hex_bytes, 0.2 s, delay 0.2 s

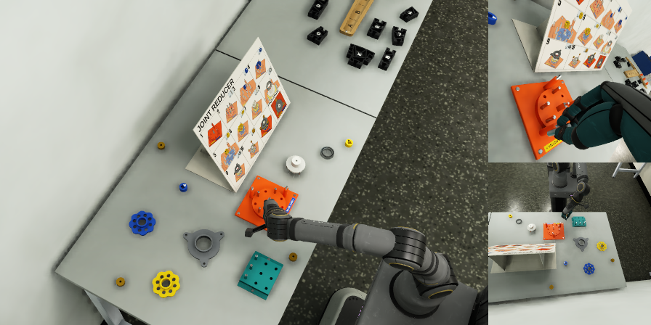R 136 1474 671, 1 100 0, -1 0 100, 0, tips 13 34 104, 18 47 105, 3 46 105. Base. Camera 1598, 4 86 51, 100 -4 0

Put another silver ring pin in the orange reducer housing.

808A2985F80A7FC836FFF800800800800800800800800800800800800
